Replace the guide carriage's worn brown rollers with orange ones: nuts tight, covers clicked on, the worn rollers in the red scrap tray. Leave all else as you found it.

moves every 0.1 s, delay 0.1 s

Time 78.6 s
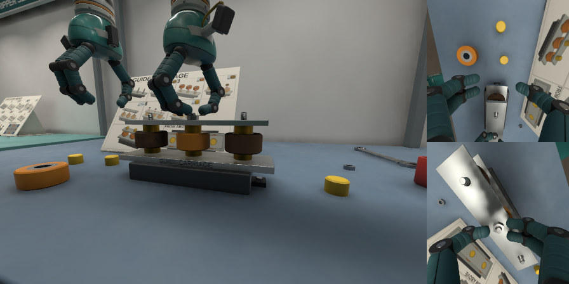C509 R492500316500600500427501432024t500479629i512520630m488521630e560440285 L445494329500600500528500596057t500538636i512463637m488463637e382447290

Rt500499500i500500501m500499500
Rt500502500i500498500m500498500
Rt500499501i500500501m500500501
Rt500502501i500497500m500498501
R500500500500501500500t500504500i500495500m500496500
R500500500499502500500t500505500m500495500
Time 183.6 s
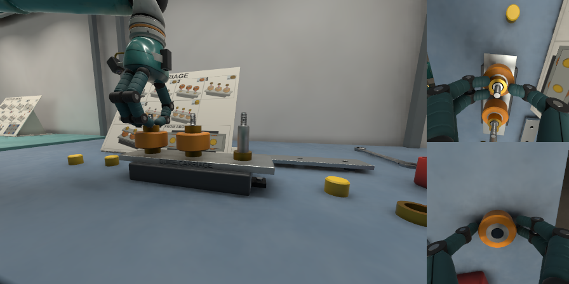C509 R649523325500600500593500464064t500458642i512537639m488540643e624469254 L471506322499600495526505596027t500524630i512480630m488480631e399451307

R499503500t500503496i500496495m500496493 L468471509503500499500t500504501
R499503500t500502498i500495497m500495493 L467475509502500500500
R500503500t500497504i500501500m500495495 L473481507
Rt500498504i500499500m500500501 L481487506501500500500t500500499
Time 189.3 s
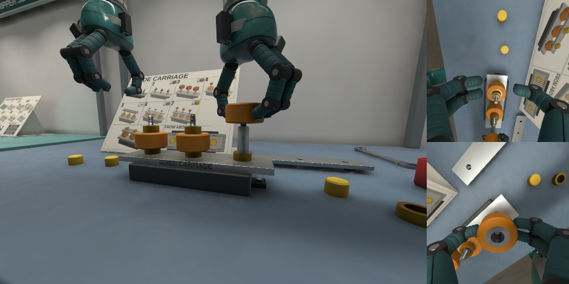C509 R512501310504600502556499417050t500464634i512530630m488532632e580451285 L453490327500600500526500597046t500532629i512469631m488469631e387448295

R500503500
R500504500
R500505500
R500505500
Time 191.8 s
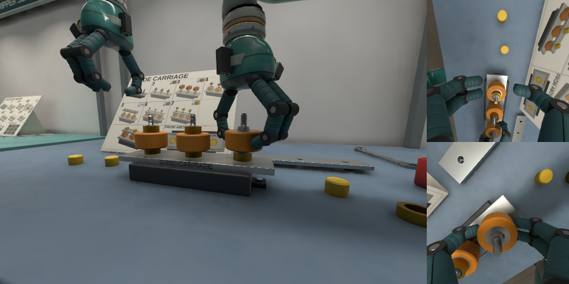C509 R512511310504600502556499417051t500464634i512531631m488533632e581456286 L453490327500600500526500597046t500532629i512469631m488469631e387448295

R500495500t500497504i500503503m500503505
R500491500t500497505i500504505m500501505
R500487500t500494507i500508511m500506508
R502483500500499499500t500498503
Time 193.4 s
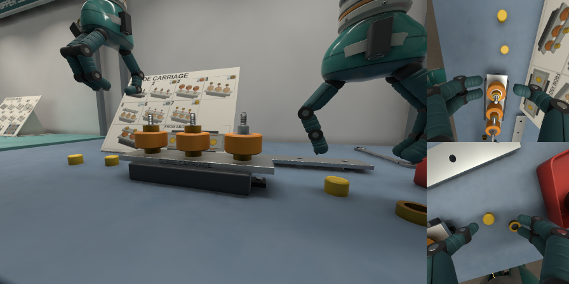C509 R548510300504600499583496445066t500458642i512541643m488541643e613459266 L453489327500600500526500597046t500532629i512469631m488469631e387448295

R510516478498493499500
R505512488499494500500
R502506495499497500500
R500502499499499500500
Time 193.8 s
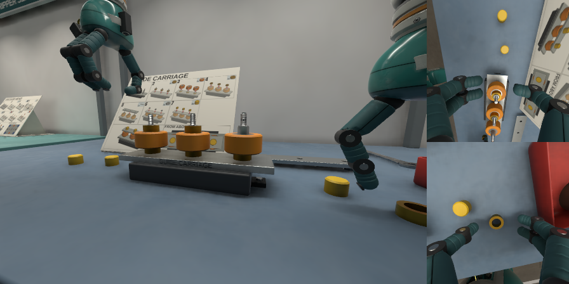C509 R553518287505600499589495455065t500458642i512541643m488541643e620462259 L453489327500600500526500597046t500532629i512469631m488469631e387448295

hold
R500500500
R500501500t500502497i500496494m500496494
R499508500t500507492i500490488m500490488
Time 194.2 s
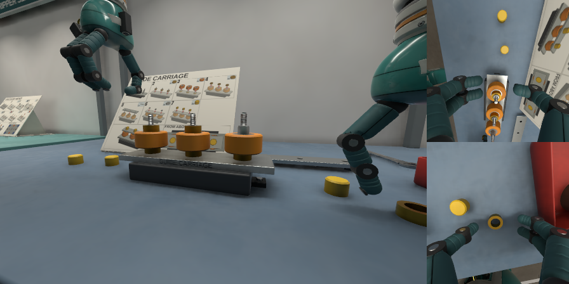C509 R554519287505600498590495456065t500458642i512541643m488541643e620462259 L453489327500600500526500597046t500532629i512469631m488469631e387448295

R497514501t500509488i500496493m500495493
R498513501t500503495i500496493m500496493
R500508501i500498497m500498497
R500504500t500498501
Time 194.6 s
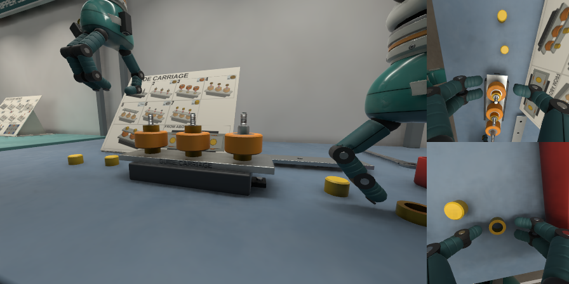C509 R553523287505600497590495456050t500466632i512533633m488533633e619465260 L453489327500600500526500597046t500532629i512469631m488469631e387448295

Rt500500499
Rt500503497i500501500m500501500
Rt500503499i500498499m500498499
R500500500t500504498i500495500m500496500
R500505500t500504499m500495500
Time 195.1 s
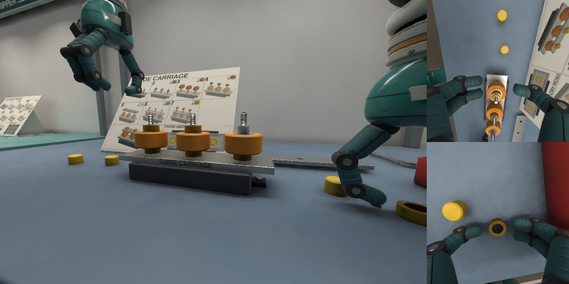C509 R553524287505600498590495456048t500467631i512531631m488531631e619465260 L453489327500600500526500597046t500532629i512469631m488469631e387448295

R500510500i500495500m500495500
Rt500502499i500495500m500495500
Rt500506500i500495500m500495500
R501502499t500505500i500495500m500495500
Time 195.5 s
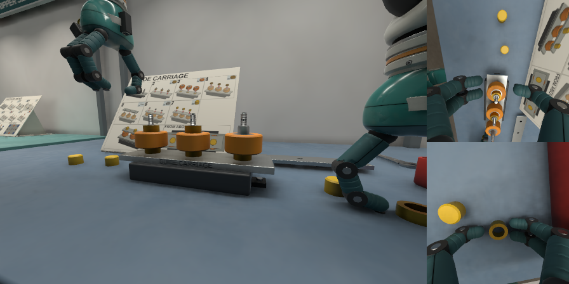C509 R553526287504600498590495456038t500470629i512526631m488526631e619467260 L453489327500600500526500597046t500532629i512469631m488469631e387448295

Ri500495500m500495500
Rt500503500i500495500m500495500
Rt500503500i500495500m500495500
Rt500503501i500495500m500495500
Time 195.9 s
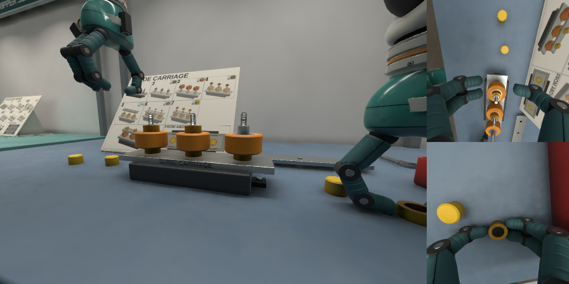C509 R553527287504600498590495456027t500476629i512519631m488520631e619467260 L453489327500600500526500597046t500532629i512469631m488469631e387448295

Rt500504501i500495500m500495500
Rt500499501i500495500m500500499
Ri500495500m500501500
Rt500502499i500498499m500497499
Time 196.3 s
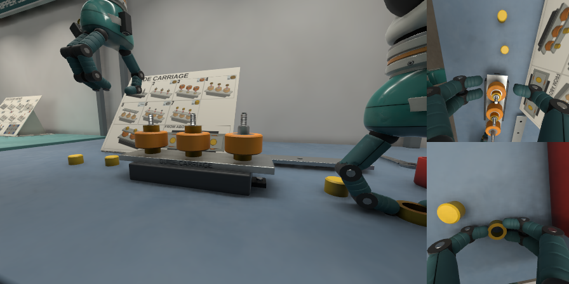C509 R553526287504600498590495456021t500477629i512515631m488517631e619467260 L453489327500600500526500597046t500532629i512469631m488469631e387448296

Rt500506498i500497497m500494498
Rt500509496i500495496m500492497
hold
R500500500t500509497i500493497m500493497
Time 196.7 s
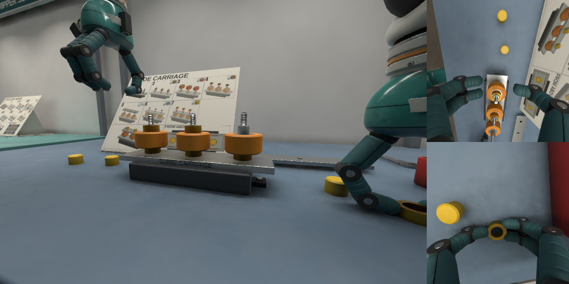C509 R553527287505600498590495456020t500478629i512514630m488516630e619467260 L453489327500600500526500597046t500532629i512469631m488469631e387448296

R500497500
R500491501
R496480503500501500500e496486503
R491471505500503500500 Le500498499
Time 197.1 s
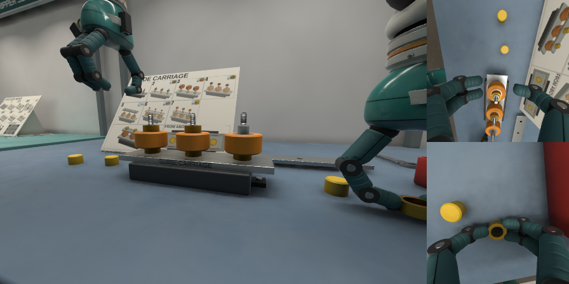C509 R553524287505600498590495456020t500479629i512515631m488516631e619466260 L453489327500600500526500597046t500532629i512469631m488469631e387448295

R482466510500504500500
R474466515500504500500
R469468518500503500500
R466471519500502500500
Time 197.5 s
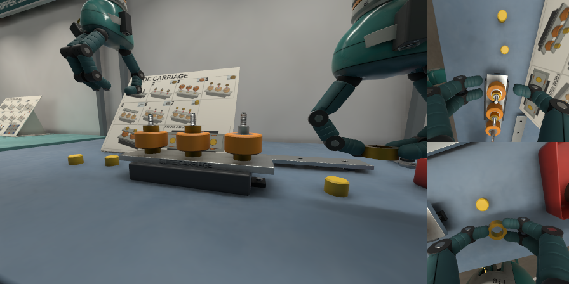C509 R544509292504600497587495451020t500479629i512515631m488516631e613458266 L453489327500600500526500597046t500532629i512469631m488469631e387447295

R465473519500503500500
R464475519500503500500
R463476520501503500500
R463479521501503500500
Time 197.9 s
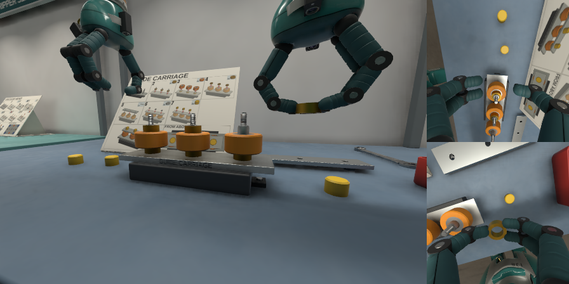C509 R528498301504600497585495448020t500479629i512515631m488516631e597452277 L453489327500600500526500597046t500532629i512469631m488469631e387447295

R464486520500504500500
R466495518500504500500
R478505512501503500500e478498507
R490512506501503500500
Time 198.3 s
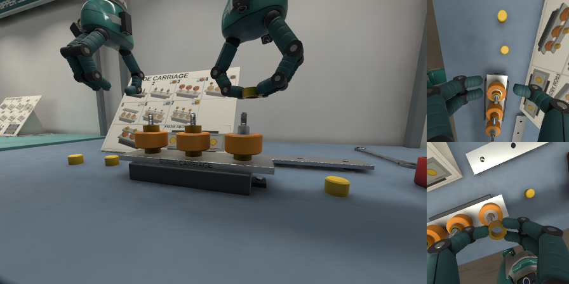C509 R513493309505600496582494443020t500479629i512515631m488516631e580448284 L453489327500600500526500597046t500532629i512469631m488469631e387447295

R498509502
hold
R500501500
hold
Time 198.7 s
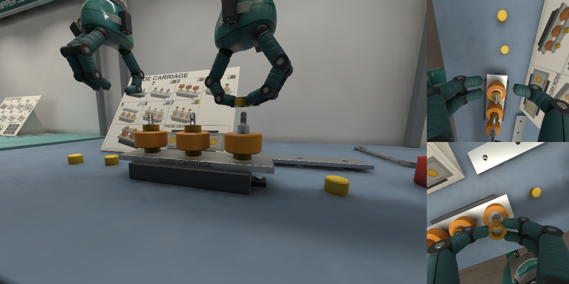C509 R512496310505600497581495441020t500479629i512515631m488516631e578449285 L453489327500600500526500597046t500532629i512469631m488469631e387447295

hold
R500501500
R501504501
R501508501
R500510500
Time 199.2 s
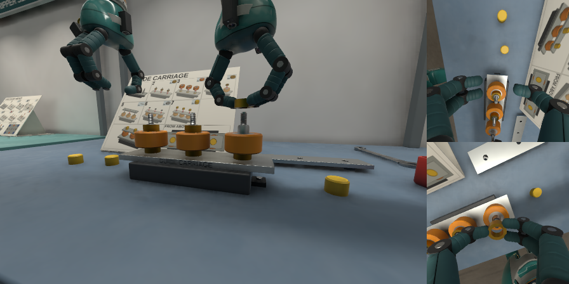C509 R512497310505600497581495441020t500479629i512515631m488516631e578449285 L453489327500600500526500597046t500532629i512469631m488469631e387447295

R500510500
R500509500
R500506500
hold
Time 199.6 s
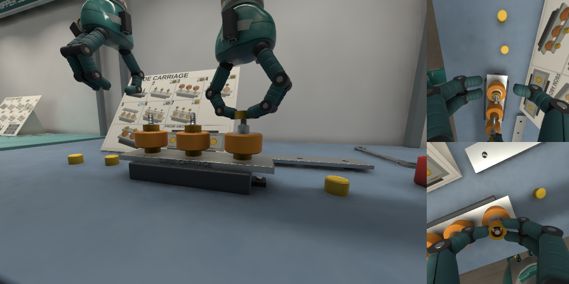C509 R512501310505600497581495441020t500479629i512515631m488516631e579452285 L453489327500600500526500597046t500532629i512469631m488469631e387447295

hold
hold
R500500499
R500501499
R500502500
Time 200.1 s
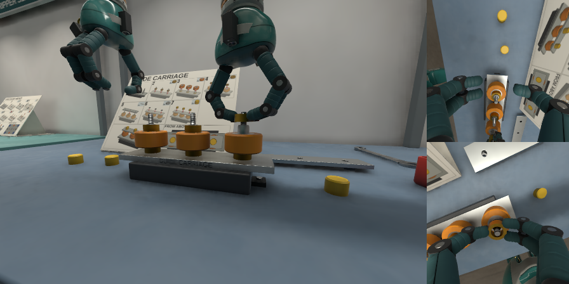C509 R512502310505600497581495441020t500479629i512515631m488516631e579452286 L453489327500600500526500597046t500532629i512469631m488469631e387447295

R500504500
R500505500
R500506500
R500506500
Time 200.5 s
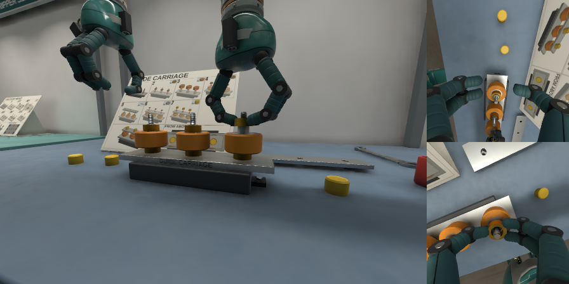C509 R512504310504600497581495441020t500479629i512515631m488516631e579453286 L453489327500600500526500597046t500532629i512469631m488469631e387447295

R500506500
R500504500
R500502500
hold
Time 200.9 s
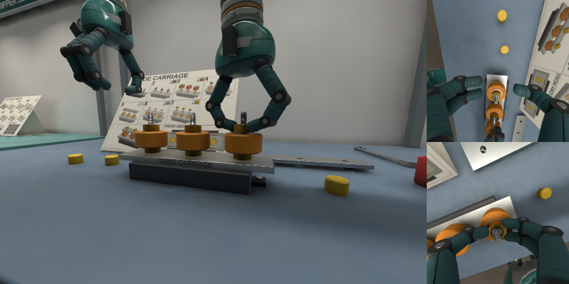C509 R512506310504600497581495441020t500479629i512515631m488516631e579454286 L453489327500600500526500597046t500532629i512469631m488469631e387447295

hold
Lt500501501i500499501m500499501
Lt500508508i500492508m500492508
Lt500522516i500477515m500477515
Lt500536515i500465515m500465515
Lt500531509i500469509m500470509
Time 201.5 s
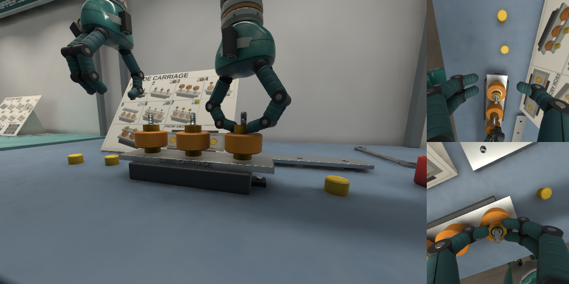C509 R512506310505600497581495441020t500479629i512515631m488516631e579454286 L453489327500600500526500597073t500545641i512455642m488455642e387447295

Lt500520502i500482503
Lt500511499i500490500m500490499
hold
Lt500503499
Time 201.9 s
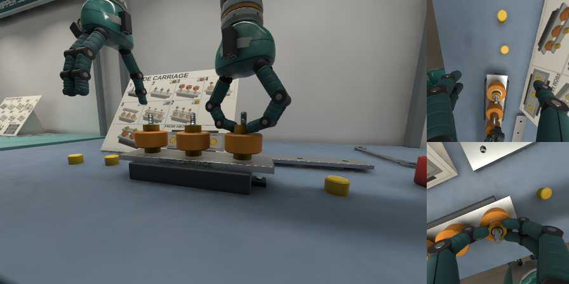C509 R512506310505600497581495441020t500479629i512515631m488516631e579454286 L453489327500600500526500597126t500573646i512428647m488429647e387447295

R500501500t500505498i500495498m500495498 L503499500t500492500i500507500m500507500
Rt500501500i500499500m500499500 L511496501t500488500i500512500m500512500
R500501500t500499500i500501500m500501500 L523494502t500488500m500512500
Rt500497500i500503500m500503500 L537497503t500491499i500510499m500511499e528495523
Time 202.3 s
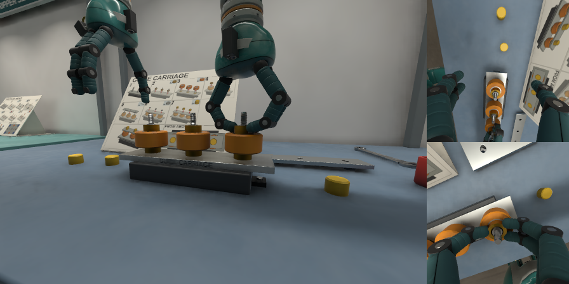C509 R512506310505600497581495441020t500478629i512515631m488517631e579454286 L456488327500600500526500597113t500566646i512436647m488436647e389447297

R500498500t500496500i500504500m500504500 L546501503t500493499i500510499m500511499
R500491500t500494500i500509499m500507499 L550503504t500494500i500511500m500512500
R502482500t500489501i500515500m500513500 L551504504t500494500i500511500m500513500
R507470498501500501500t500492501m500511500 L552504503t500493500i500512500m500513500
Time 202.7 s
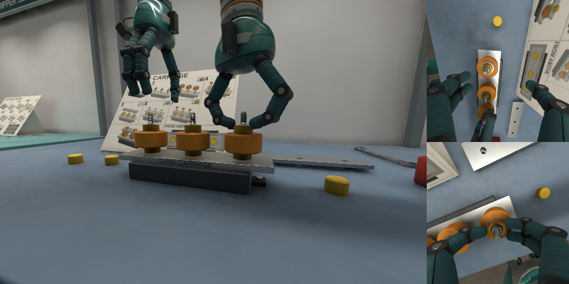C509 R512503310505600497581494441030t500473629i512520631m488522631e579454286 L476488329500600500526500597092t500557646i512447647m488449646e403446308

R517465495t500495501i500508500 L552504503t500493500i500512500m500512500
R531469492e527480483 L553505504t500492500i500511500m500505500e548499516
R541478489500500501500t500501500e537478476 L552505504t500491500i500505500m500505500e548499512
R546488487t500501499e542487473 L552505503t500491500i500504500e550499509
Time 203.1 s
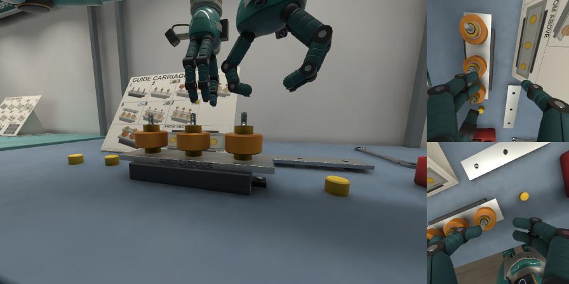C509 R522490307503600498581496441047t500467630i512531631m488531631e586446281 L499491330499600500526501597071t500549646i512460647m488461646e425446317

R548495486 L552505503t500491500e550500505
R549499486500500501500 L552505504t500499500i500504500m500503500e551502502
R549500486 L551506504t500499500i500501500m500501500e550501498
R549500486 L551509503500501499500t500497500i500502500m500502500e550503495
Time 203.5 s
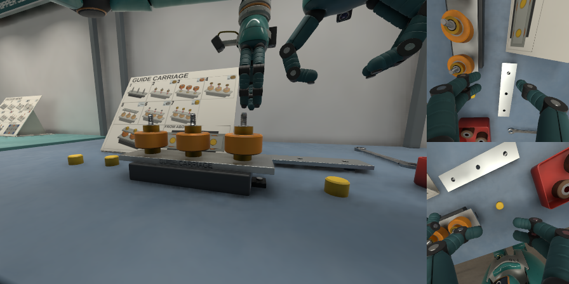C509 R540488302502600499581498441046t500468630i512531631m488531631e604444269 L519493331499600500526500597061t500541646i512463647m488463646e447446319

R549500486500500500500 L549514503t500491499i500505499m500505499e548508493
R549500486 L544524503t500499500i500500499m500499500e544515493
R548500486 L536533503t500499500i500499500
R548500486500500501500 L525539502
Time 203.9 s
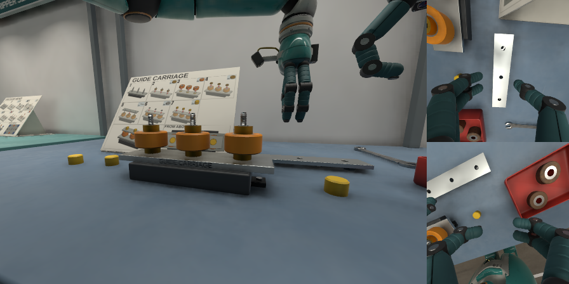C509 R565488295501600500581499441046t500468629i512531631m488531631e620447253 L543501333500600499527501596054t500537645i512466646m488466646e468450317

R548501486 L514541501
R546500487 L507532501i500499500
R540500489500500500500 L502520500
R530500491 L500510500
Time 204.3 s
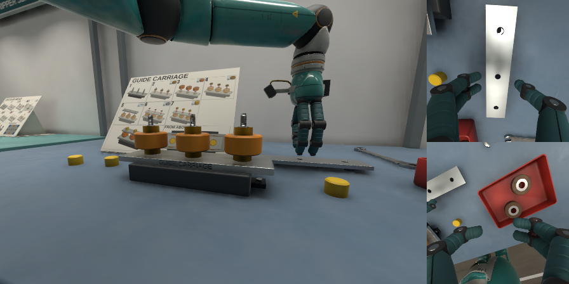C509 R585489289500600500581500441046t500468629i512531631m488531631e630449234 L548517333500600500527500596057t500538645i512464647m488463646e476459316

R519500494
R509500498
hold
hold
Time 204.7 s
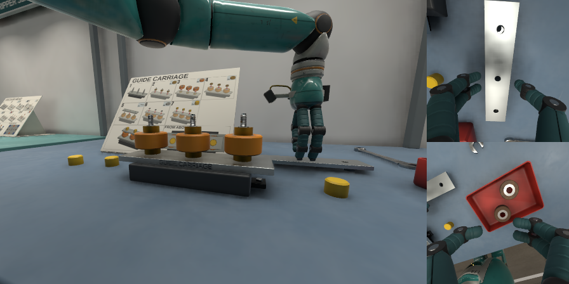C509 R592489287500600500581500441046t500468629i512531631m488531631e632449226 L548518333500600500527500596057t500538645i512463646m488463646e475460316

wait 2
L500505500
L500511501
L500514501
L500512501
